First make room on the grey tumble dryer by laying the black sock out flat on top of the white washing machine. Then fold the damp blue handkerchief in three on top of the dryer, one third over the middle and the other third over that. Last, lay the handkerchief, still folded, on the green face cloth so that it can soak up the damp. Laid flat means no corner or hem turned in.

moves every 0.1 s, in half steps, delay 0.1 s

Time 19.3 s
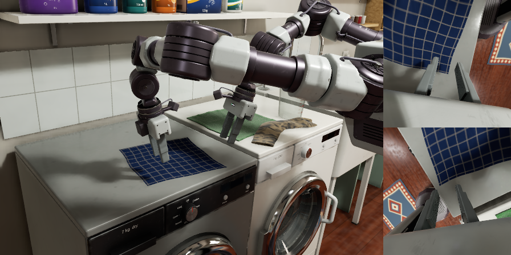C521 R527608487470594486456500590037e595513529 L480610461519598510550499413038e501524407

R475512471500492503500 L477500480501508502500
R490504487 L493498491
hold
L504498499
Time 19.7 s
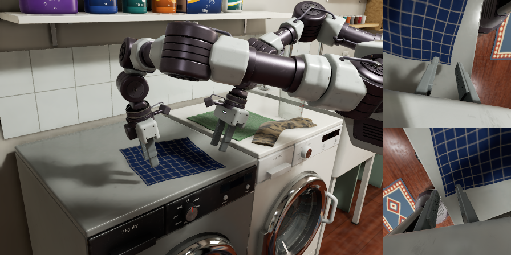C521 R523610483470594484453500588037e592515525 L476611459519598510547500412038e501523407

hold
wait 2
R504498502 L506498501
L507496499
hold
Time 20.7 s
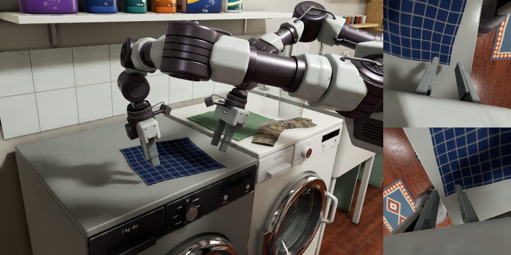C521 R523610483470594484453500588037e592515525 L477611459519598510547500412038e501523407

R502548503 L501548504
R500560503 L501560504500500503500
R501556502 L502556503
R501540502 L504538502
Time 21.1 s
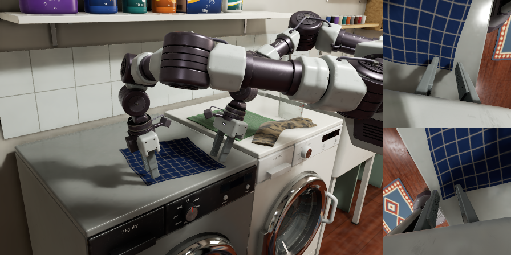C521 R522623484470594484453500588037e590525525 L477623460518598509547500412038e500530409

R504522502e495518496 L503520500
R504510499e496508495 L504510499
Re496508495
R503508500499500498490 L502506499499500498490
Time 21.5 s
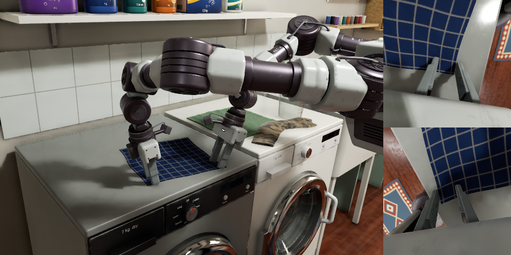C521 R523625484469594484453499588036e589526525 L477625460517598510547501412038e500531409

R501508504499500498490 L500508503
R498510507499500498490 L498510507500500500490
R496510508500500500490 L499510508500500500490
R497510510502500499490 L499510508500500500490
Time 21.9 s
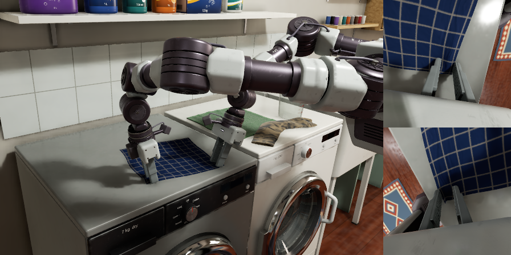C521 R522626485469594484453500588021e589527526 L476626461518598510547500412023e500531411

R497510510502500499490 L497510510500500500490
R496510511499500498492 L496508508500500500491
R496510511499500498495 L496508508500500500494
R499510511 L496508508
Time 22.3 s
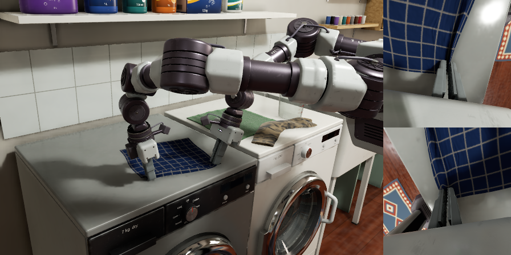C521 R520626487470594483453500588005e589528525 L475627463518598510547500412005e499532413

L499508506500500500495
R502508506
hold
hold
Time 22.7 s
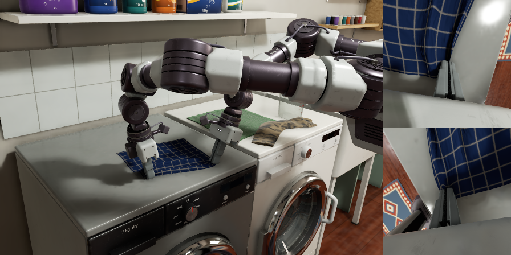C521 R520626487470594483453500588004e589528526 L475627464518598510547501412002e499532415

hold
R508502507502498499500 L506500498500498500500
R513494510 L514492499500496500500
R525482513500494500495 L532482498499494498500
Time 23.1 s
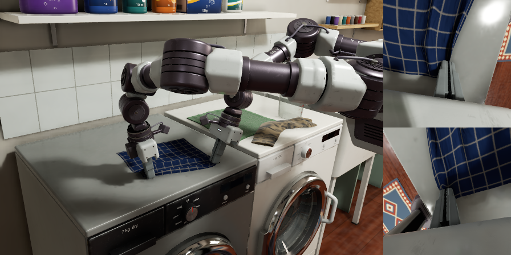C521 R520626488470594484452500588002e589528526 L475627464518598510548501412002e499532414

R541472517500490500500 L550472499498490501500
R556476523501484502500 L570474502500486500500e505488464
R564484527500482500500 L581484500500482500500
R566492530500482500500 L584490501500482500500
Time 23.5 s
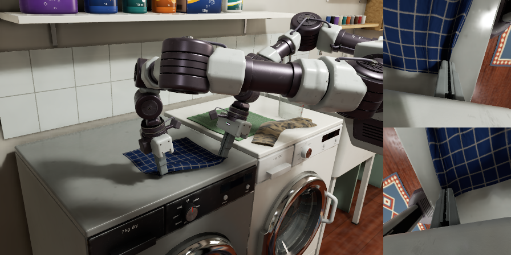C521 R531622493471594481444500583002e596522535 L489623464516598512557500418002e500530404

R562496525499482498500 L581494500500482500500
R557498509500486500500 L574498488500486497500
R551498491500490500500 L561500478500490497500
R538498481 L542500475
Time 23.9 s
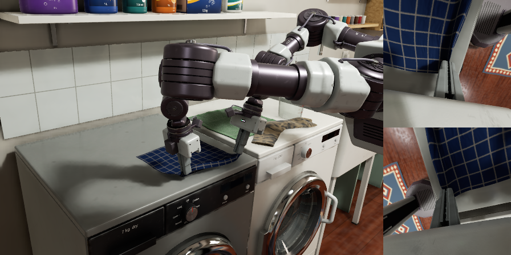C521 R541622496473594478436500577002e602521542 L502622463515598513564500423002e501531398

R525500483 L525500480
R511500491 L513500490
hold
R503500500 L503498500
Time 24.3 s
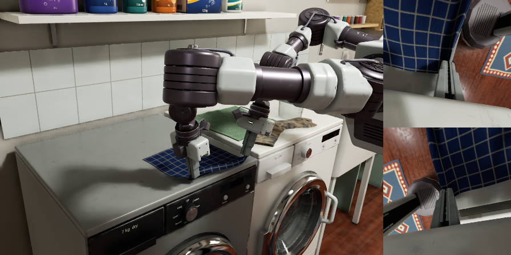C521 R545622493474594478435500576002e603520543 L507622459516598514565500424002e502533393

hold
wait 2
L502498499
hold
L502498499
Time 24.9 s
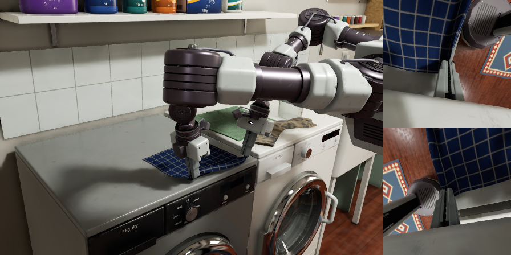C521 R545622493474594478435500576002e603520543 L506622459516598513565500424002e502532393

hold
R503498500
hold
R503496500499498498500 L503496498
R500492500495496496500 L501492494496498498500
R494486499490496490500 L497486492491496492500
R488480504483496485500 L491478495485494487500
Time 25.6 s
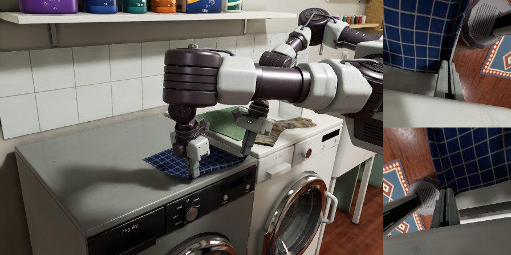C521 R545621493476594475434503575002e604520543 L506621459517598512566498425002e502532394

R480472513480494480500 L482470503481494485500
R474468525476496478500 L473468518479496483500e490464591
R469472534474498477500 L468472530477498480500e493458622
R468486540474500477500 L464482538477500480500e501468641
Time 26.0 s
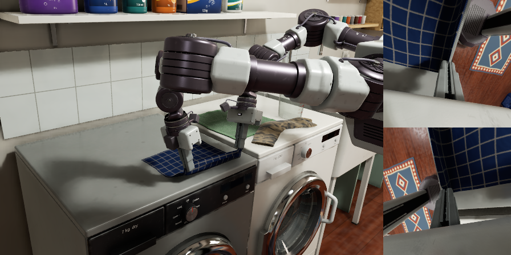C521 R539615496491591460434524571002e601522542 L501616461529596500567479429002e500525411

R468500540476500476500 L465498540478500482500e510486657
R468514537477500477500 L465514537479500483500e523510670
R473518531481500482500 L470520526482500486500
R483516521486500488500 L479516519488500491500e532550627
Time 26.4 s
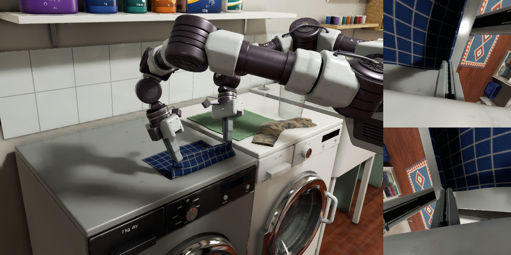C521 R533616504504584446439545565002e594530534 L495616468541590486563461433002e503524436

R495506509492500493500 L491506512e524544577
R504498499 L504500502e510526533
R511492494502500499517 L509494493500500500517e501500504
R515490493 L511490489
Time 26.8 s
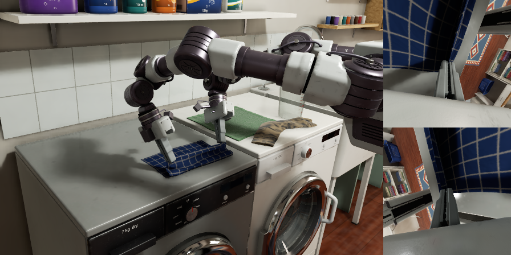C521 R529618507509579440442553561002e588538526 L491618472545587482561455435002e507530452

R515484493500500500530 L511484489500500500529
R514482495 L513484490
R514486495500500500527 L513486490500498500524e497484487
R512488493 L513488490e499486493
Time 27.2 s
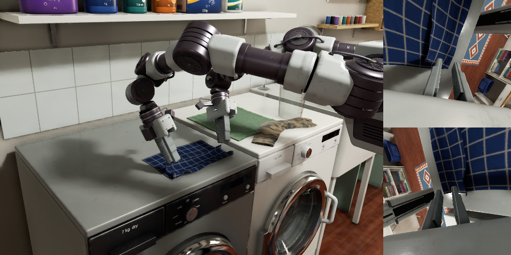C521 R531615506509580440442553562025e590535528 L492616470545587482561455435028e506527448

R508490497 L508490494500500500500e503490500
R501492504501500502500 L501494502501500502500
R493496513505500506500 L494496512504500505500
R483498521510500510500 L484498522509500508500
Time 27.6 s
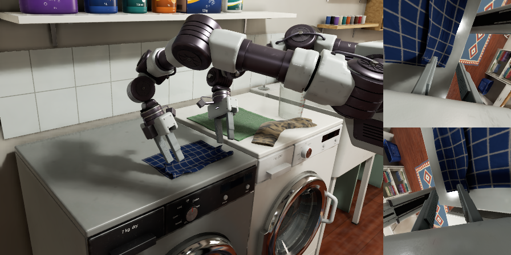C521 R532613506509580441442552562043e591533529 L493614469545588482561456435043e506524446

R480504520515500516500 L483502523513500513500
R482508516520500520500 L486508518516500518500
R487512513524502522500 L492512516520500520500
R489512511527502525500 L494512515523500520500
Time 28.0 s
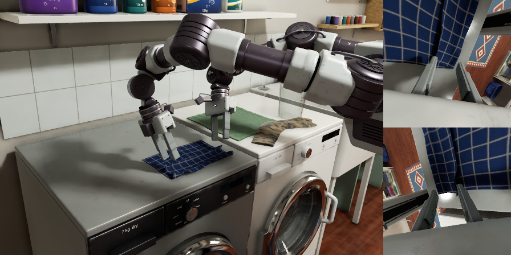C521 R527615510501586449437540567043e592530530 L489615473537592490564466431043e504523441

R490514510524500524500 L492512516523500520500
R487516513523500523500 L492514519520500520500
R484518515522500521500e504494505 L490516523519500518500
R479520519519500518500 L487520525517500515500
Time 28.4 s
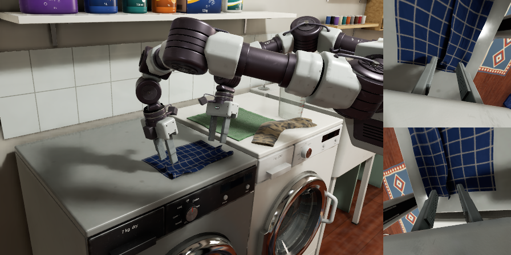C521 R524619512483593467432513572043e596526537 L487619478522597506568489427043e501525423

R477522520515500513500 L484520525511500511500
R479522519509500508500 L483520523508500507500
R483514518504500505500 L485514519
R493508513 L491510512501500502500e499518518
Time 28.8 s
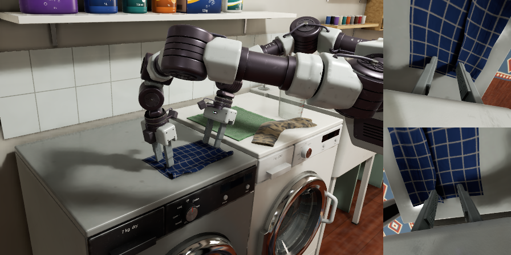C521 R519623516476594476432501573043e595528536 L483623482516598513568499427043e500527423

R498500507501500502500 L496498508e499516511
R501488504 L498486504e500504510
R496470511e496500495 L492470506e503488518
R489454521 L484454515
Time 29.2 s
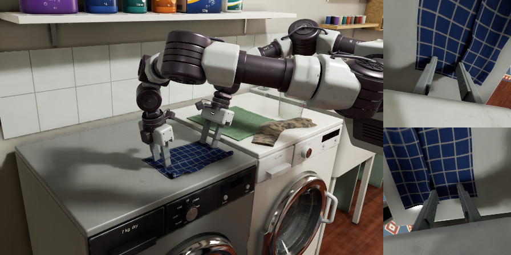C521 R517623518475594477432500573043e595528535 L481623485515598514568500427043e500528425

R480446533500500500496 L472444526500500500496
R473446541 L463444534
R472454539 L466454531
R481468527 L476468524
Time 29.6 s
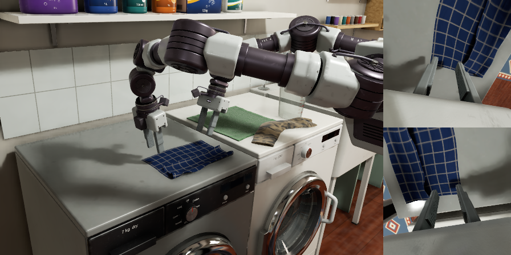C521 R512612526475594477432500573039e592526530 L474612490515598514568500427039e503523436

R491480515 L489480511
L498490504
R504496499
R506498498
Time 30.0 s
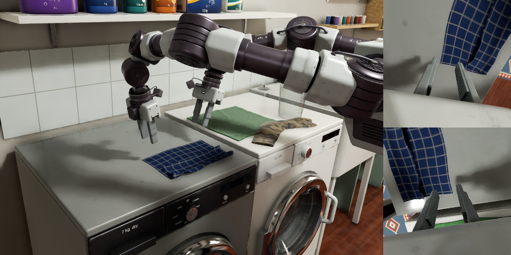C521 R509609529475594477431500573039e591527528 L471609493515598514568500427039e504522440

hold
hold
hold
R509498498 L507498499
hold
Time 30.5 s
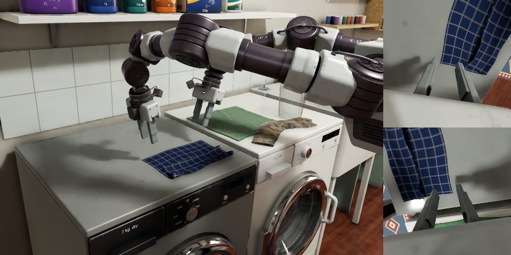C521 R509609529475594477431500573039e591526528 L471609493515598514568500427039e504523440

hold
hold
R505514496 L503512498
R506532495500502500500 L504530495
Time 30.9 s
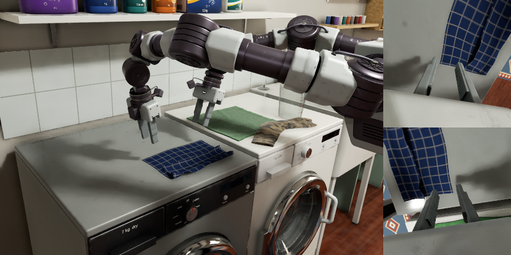C521 R510609529475594477432500573039e591527528 L471610493515598514568500427039e504523440

R508554491500504500500 L502552493501502502500
R508564491 L502566493501504502500
R508558491500502500500 L502558496
R506542495 L503542498
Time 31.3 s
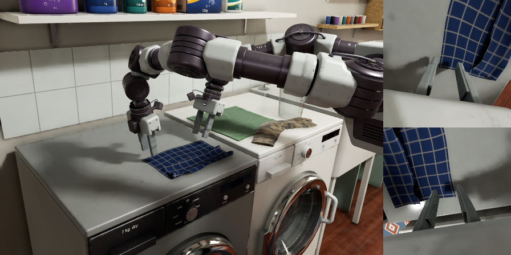C521 R510620527475594477433500574039e591532529 L471621492515598514567500426039e503529439

R506524498 L504522499
R506512498 L506512498498500501500
hold
R506506498500500500489 L503504498500500500489
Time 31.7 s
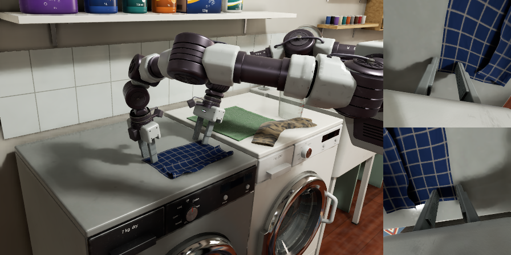C521 R510625527475594477433500574039e590537529 L471625492515598514567500426039e502532440

R506506495 L505504496
R509508493500500500482 L509506493500500500480
R511506491 L511506491
R511506491500500500490 L511506491500500500490
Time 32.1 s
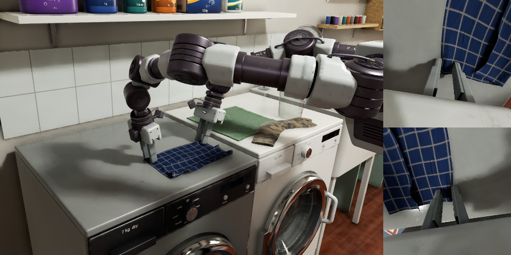C521 R511626526475594477433500574018e591537530 L472626491515598514567500426018e502533438

R510506490 L511504491500500500491
R513506490500500500494 L511504491500500500493
R511506489500500500495 L511504491500500500495
R510506490 L511504491
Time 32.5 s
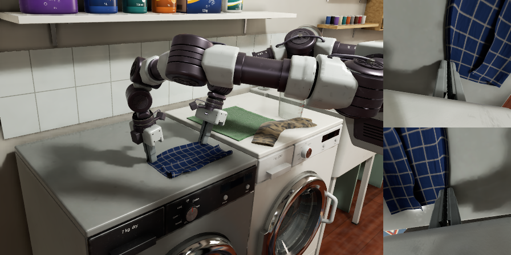C521 R512626524474594477433500574003e591536531 L473627490515598514567500426004e501533436

R509506493
L506504495
hold
hold
R506498498501500502500 L503496498502500503500
